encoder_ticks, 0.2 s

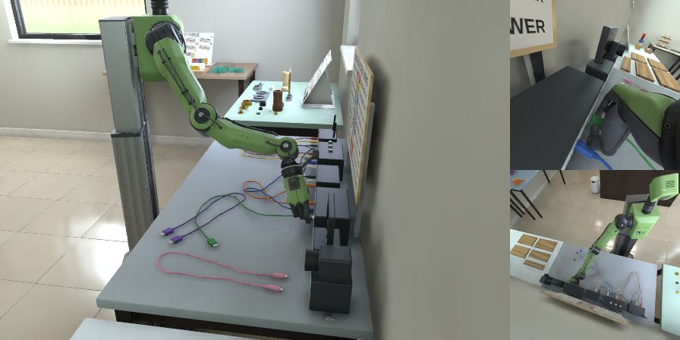R joints 25 40 50 -62 94, 498 -635 35, 29 -5 -96, -20 -98 -1, 7, tips 17 32 106, 18 63 109, 6 45 63, -10 43 55. Torso joints 763. Base. Camera 223 -1653 663, 10 91 -41, 99 -11 0
2327,2503,2611,1340,3119,7,17,32,106,18,63,109,6,45,63,-10,43,55,763,0,0,2048

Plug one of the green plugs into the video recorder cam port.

2288,2510,2663,1312,3142,0,20,50,96,22,43,96,6,45,63,-10,43,55,762,0,0,2048
